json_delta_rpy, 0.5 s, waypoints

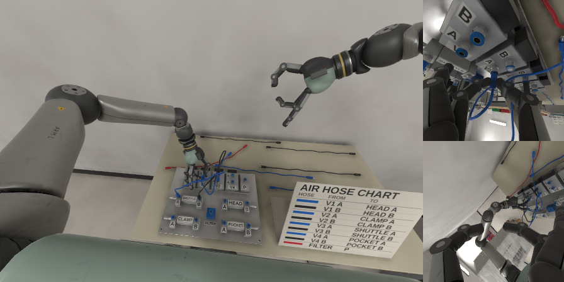R 558 -150 1315, 19 76 -62, -59 -41 -69, 31, tips 0 -25 129, 23 102 129, 0 23 130, -23 103 129. L 438 80 939, -45 -37 -81, 71 -71 -7, 4, tips 0 12 144, 23 -77 145, 0 -10 146, -23 -78 145. Base. Head 6 49. Camera 131 7 1556, 65 7 -76, 10 -99 0

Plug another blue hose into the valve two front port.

{"right": {"position": {"x": 1.2, "y": -0.1, "z": -0.5}, "thumb": {"thumb_x": 0.0, "thumb_y": 0.3, "thumb_z": -0.6}, "index": {"index_x": 0.0, "index_y": -0.7, "index_z": 0.3}, "middle": {"middle_x": 0.0, "middle_y": 0.1, "middle_z": 0.1}, "ring": {"ring_x": 0.0, "ring_y": -0.5, "ring_z": 0.5}}, "left": {"position": {"x": -0.4, "y": -0.4, "z": 1.6}, "rotation": {"roll": 0.1, "pitch": 0.0, "yaw": 0.0}, "grip": 0.00, "thumb": {"thumb_x": 0.0, "thumb_y": -22.9, "thumb_z": -12.6}, "index": {"index_x": 0.0, "index_y": -0.1, "index_z": -0.1}, "middle": {"middle_x": 0.0, "middle_y": 37.1, "middle_z": -24.6}, "ring": {"ring_x": 0.0, "ring_y": -1.0, "ring_z": 0.0}}, "base": {"forward": 0.1, "left": 0.0, "turn_left": 0.0}, "head": {"pan": 0.1, "tilt": -0.1}}
